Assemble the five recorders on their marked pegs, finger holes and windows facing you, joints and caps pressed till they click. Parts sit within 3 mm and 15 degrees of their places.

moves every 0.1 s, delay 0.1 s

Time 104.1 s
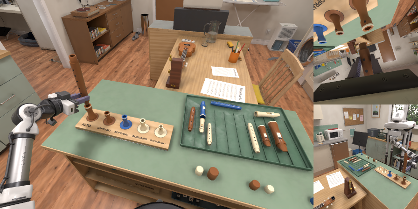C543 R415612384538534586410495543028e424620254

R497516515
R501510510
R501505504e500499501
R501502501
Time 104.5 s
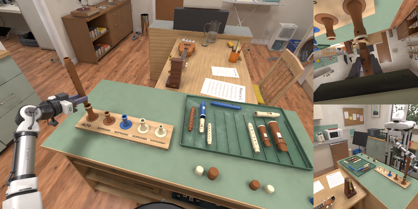C543 R413618389539534586409500541028e425621258

R500500500
hold
hold
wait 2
R501501500501501499500
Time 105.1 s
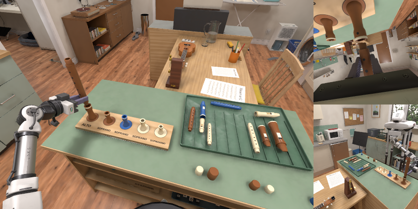C543 R414619389539534586409500541028e425621258

R501502500501503499500
R500503501
R500504500
R501504500
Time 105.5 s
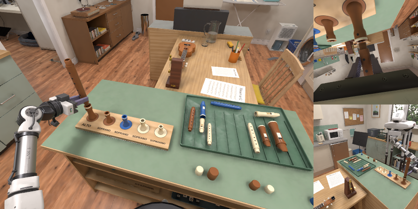C543 R414620389541533585410501543028e426622259

R500505500
R500506500
R500506500
hold
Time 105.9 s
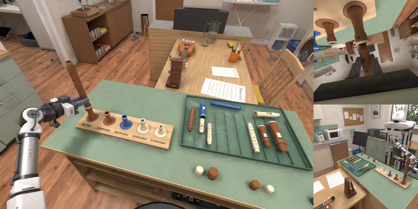C543 R414622389541533585410500543028e426623259

R500501500
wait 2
R500506500
R500510500
R500513501499500501500
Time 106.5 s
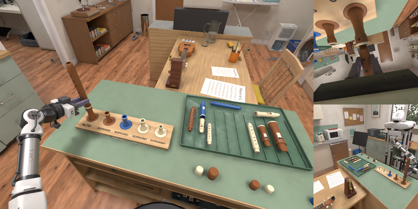C543 R414623389541532586410500543028e427624259

R500515502497500501500
R500512501497500501500
R501513502
R501513502496500501500
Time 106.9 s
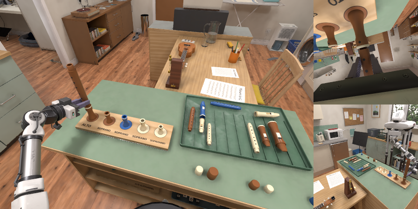C543 R414625390541532586410500543028e427625260

R500513502496500501500
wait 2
R501514502
R501515502496501501500
R501515502496507502500e496491510
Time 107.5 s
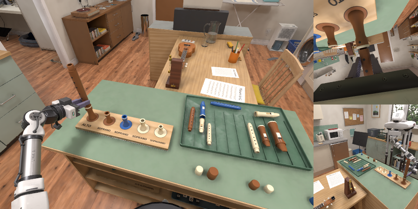C543 R414625390542533585410500544028e427625260

R501515502496513502500e495486518
R501514502497511501500e497489515
Re499495507
R501510501
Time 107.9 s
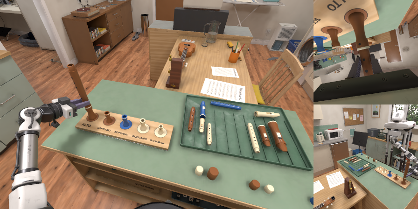C543 R414626390551533579416500554028e426620265

hold
hold
R500505500499497501500
R499501499500494500500
R499500499500495500500
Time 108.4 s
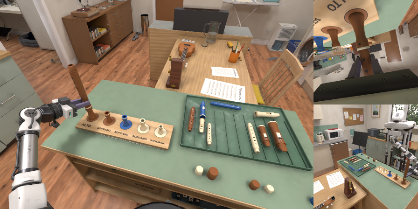C543 R414626390549533581415500552028e426622262

R500500500500498500515
R500500500
hold
hold
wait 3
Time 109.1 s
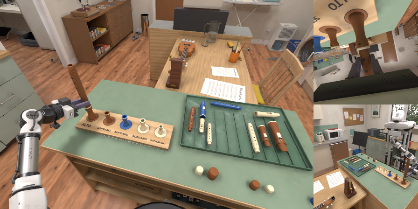C543 R414626389546533582413500549028e426622261

hold
hold
hold
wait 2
R496497493
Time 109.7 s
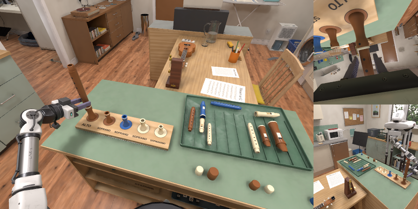C543 R414626389546533582413500549043e426622261

R492494484500500500503
R494490474500500501500
R503488468501501504500
R523491472502502507500e502508469
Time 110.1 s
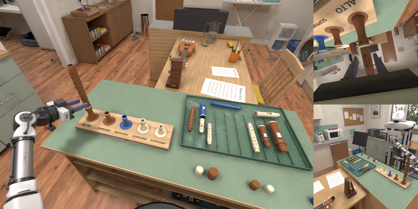C543 R412622381546534582413499549043e426624253

R542495480502504510500
R552500489502505512500
R554502495503505513500e507510488
R555503498503506514500e504506492
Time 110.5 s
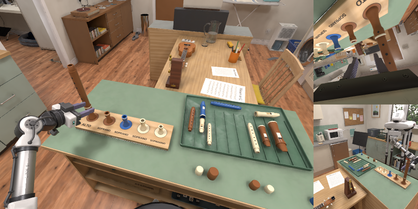C543 R430621374545538581417484553046e429628244

R555503498503506515500e502503496
R554503498503507516500e501501499
R554503499503508516500e499498504
R555503499503508517500e497496508
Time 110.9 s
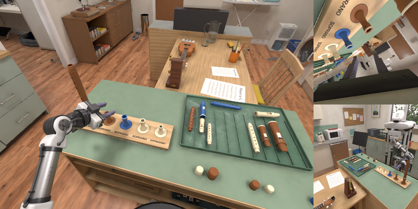C543 R456622374542546578431461560046e429629244

R555503499503509518500e495494512
R554503498503509518500e495492517
R554504498503510518500e495490522
R555504498503511519500
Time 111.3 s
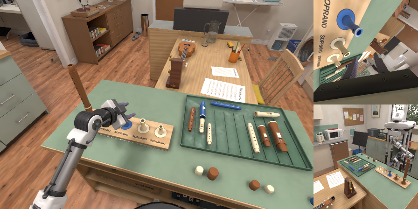C543 R476623373539553575449444565046e427626251

R554504499503512519500
R554503499503512519500
R554503498502512519500
R554503497502513520500
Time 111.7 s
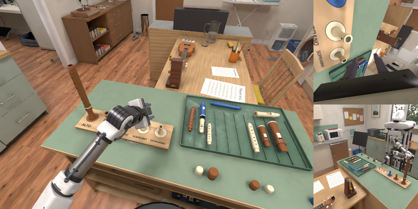C543 R500625373536561571479431569046e426620268

R554504498502514519500
R554503498502515519500e513472558
R554503498501515519500e519469560
R554503498501515519500e527470560
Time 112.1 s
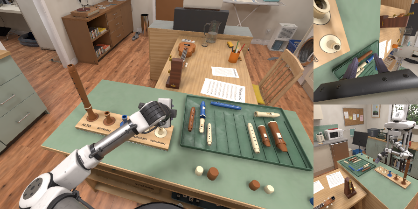C543 R523626373531569565514428568046e432608292

R554504498501516518500e534471557
R554504498501516517500e539471553
R554503498500516517500
R554503498500517517500
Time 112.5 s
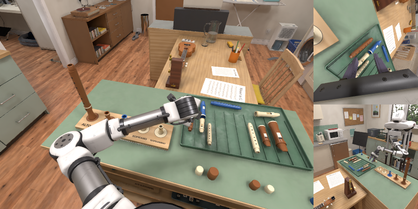C543 R547628372526576559548436560046e448595316

R554503498500517516500
R554503497500517515500
R554502497499517515500
R554502498499517514500
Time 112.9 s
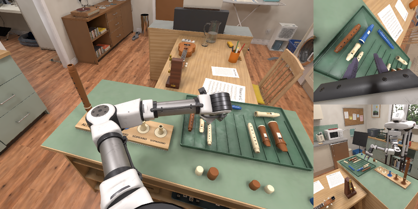C543 R573629371521583552578454543046e471586331

R554502498499517513500e560480518
R554503498499516513500
R554502498498516512500
R554502498498516511500
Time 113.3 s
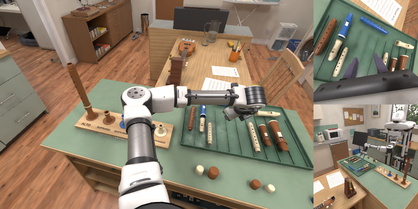C543 R593628371516587546592469526046e497578337

R553503498498516510500
R554503498498515510500e560493495
R554503498498514509500e561494491
R554504498499513508500e561498486
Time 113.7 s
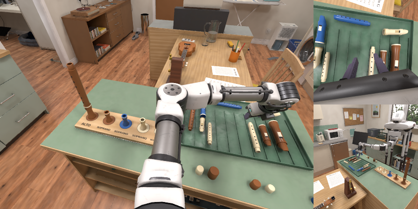C543 R617631370512591539599485504046e523577335

R553508498498512507500e561502481
R553511499498512506500e562503475
R551514499499511506500
R538519499499508504500
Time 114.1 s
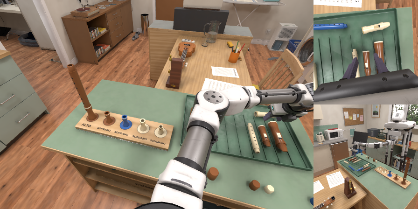C543 R639634369509593534599496486046e550578324

R524523500499505502500
R510520502500502501500
R503514501
R500508501
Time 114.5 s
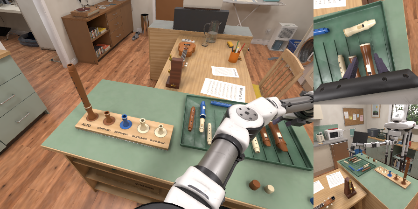C543 R648642369507594533598499480046e560582317

hold
hold
hold
hold
hold
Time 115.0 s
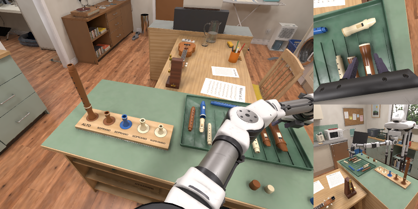C543 R648644369507594533598499480046e560583317

hold
R500505500
R500511499
R501516499
R501519500
R500518500
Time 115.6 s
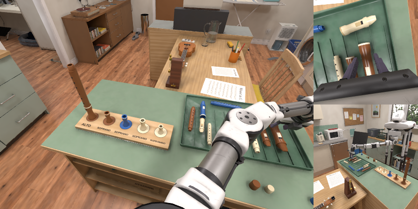C543 R648649369507594533598499480046e560586317

R500517500
R500513499
R500508499
R500503500
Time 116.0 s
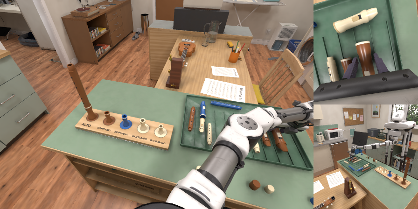C543 R648655369507594533598499480046e561589316

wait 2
R500500500500500500460
R500500500500500500460
R500500500500500500460
hold
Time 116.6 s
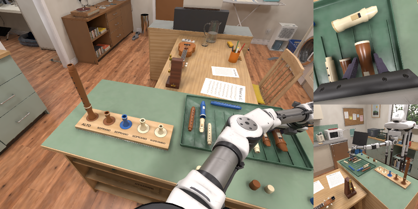C543 R648656369507594533598499480046e561589316

R500500501500500500460
hold
hold
hold
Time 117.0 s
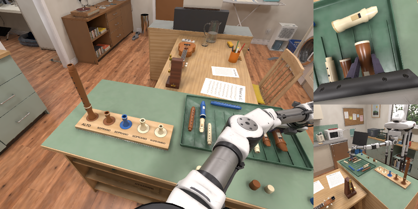C543 R648656369507594533598499480033e561589315

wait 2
R500491500
R499481500
R495468500500499499500e489480512
R489461500501496498500
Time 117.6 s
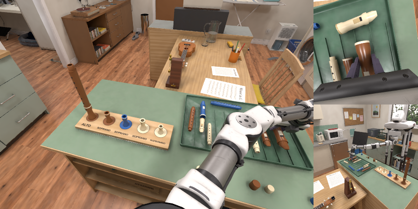C543 R648648369508594533598499481033e559585318

R476459502501493497500
R465462502501491495500
R456467503502489494500
R452472503502488494500
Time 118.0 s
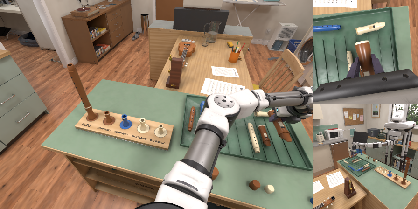C543 R635632370510592537599492493033e540577329

R450477503501487493500e443487520
R449479504502486492500
R448481504502486491500
R447481503502485491500
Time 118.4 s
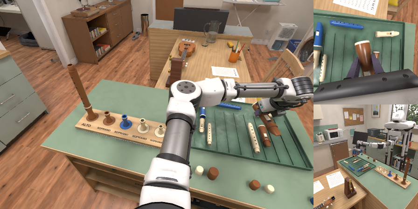C543 R613623371513589543597480512033e516573336

R447481503501484490500
R448481504502484489500e444497500
R448482504502484489500e443497496
R448481504502483488500
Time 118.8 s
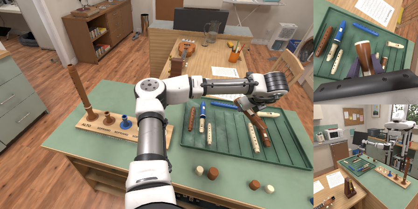C543 R591615372516586549588465532033e492572336

R448482504501483487500
R448481504501483486500
R448481504501483486500
R448481504501483486500e448508479
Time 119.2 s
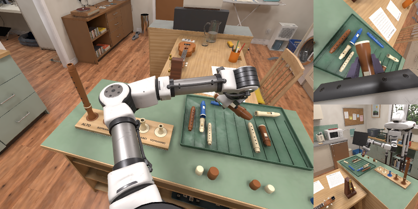C543 R569607373520581555569448551033e469575330

R448481504501483485500e449511475
R448481504501483484500e452514472
R448482503500484483500
R449481504500484483500
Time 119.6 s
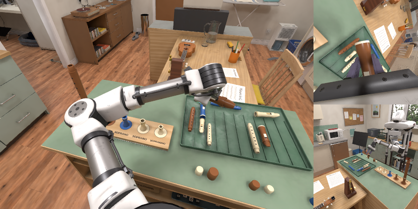C543 R546600375524575562540434564033e448582318

R449481504500484483500
R449481504500484483500
R449481503500485482500e470522463
R448481503500485482500e474521463
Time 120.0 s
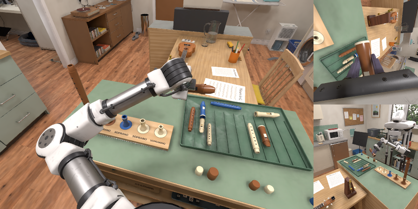C543 R521590376528567569502428569033e434592303

R448481503500486482500e479522464
R449481504499487481500e483523466
R448481504499487481500e487522468
R448481504499487481500e491520472
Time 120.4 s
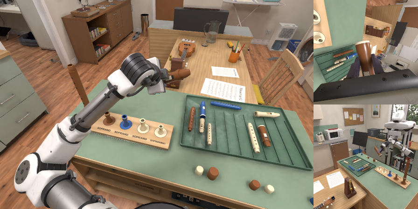C543 R502583377531560574473432568033e427601288

R448481503499488481500e494517475
R449481503499489482500e495514478
R449481503498489482500e496509482
R448481503498490482500e496508483
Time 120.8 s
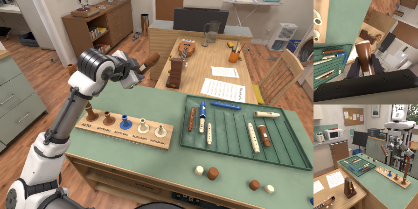C543 R479575378534552578444444562033e424608278

R448481503498491482500e497506486
R448481503498491483500e497503489
R449481503499491483500e497500492
R448481503499492484500e496497493
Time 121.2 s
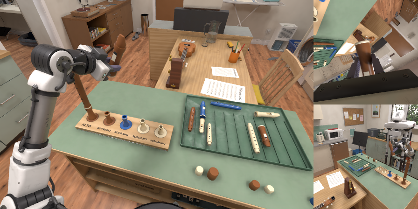C543 R454566379536544582422466553033e423609273

R448481503498493485500e496493496
R448481503498494485500e496490498
R448482504499494486500e496488500
R448484506499495487500e496486502
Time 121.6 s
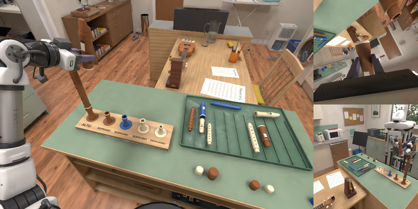C543 R434559380538539584414483547033e421605272

R449488510498495488500e497484506
R452495514498495489500e499486509
R467506519499496492500e502494510
R484514521500498494500e505503510
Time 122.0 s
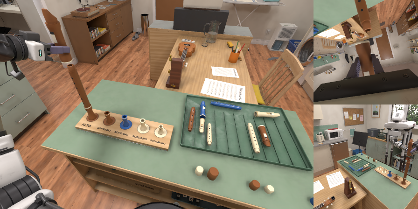C543 R415557385539534585409498542033e421599276

R496515517500499497500e504505506
R500510510e503505503
R502505504
hold
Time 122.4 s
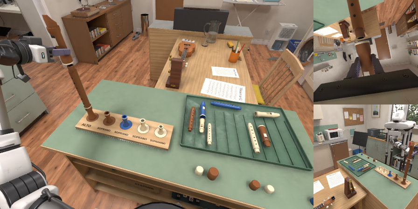C543 R414562390539533586409501541033e422601278

hold
R500500500
hold
R500500500
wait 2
R500503500
R500505501
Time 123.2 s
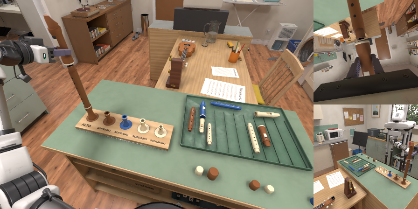C543 R414563390539533586409500541033e422601278

R500506501
R500505500
R500505500
R500505500
